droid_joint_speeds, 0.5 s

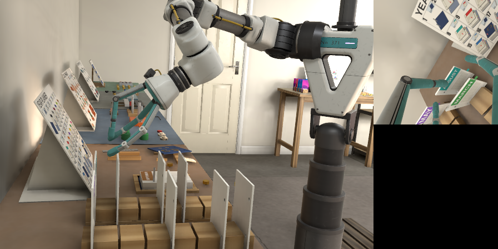R joints 109 35 -121 86 -130 78 105, 748 -344 1014, 58 -57 -58, -41 41 -81, 108, tips 0 23 184, 68 40 199, -68 39 200. Torso joints 369. Base. Camera 1400 330 1222, -82 -54 -19, -56 82 6

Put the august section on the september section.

[-0.02, -0.06, -0.03, -0.03, -0.08, 0.03, 0.06, 0.39, 0.000, 0.000, 0.000, 0.000, 0.000, 0.000, 0.000, 0.000, 0.000, 0.000, 0.000, 0.000, 0.000]
